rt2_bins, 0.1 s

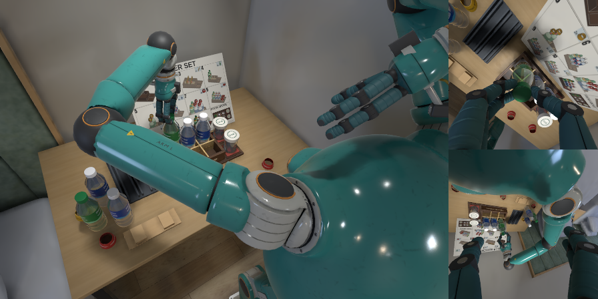R 107 92 525, 33 54 -78, -59 76 28, 126, tips 0 -75 146, 12 74 147, -12 74 147. L 516 285 223, 1 -1 -100, 81 -58 1, 20, tips 0 19 144, 12 -18 146, -12 -19 146. Base. Camera -110 411 775, 58 -32 -75, -39 -92 9

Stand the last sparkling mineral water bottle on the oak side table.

0 128 128 128 128 128 128 0 128 128 128 128 128 128 128 128 128 121 131 133 128 128 128 245 128 127 127 128 129 128 128 129 128 128 128 128
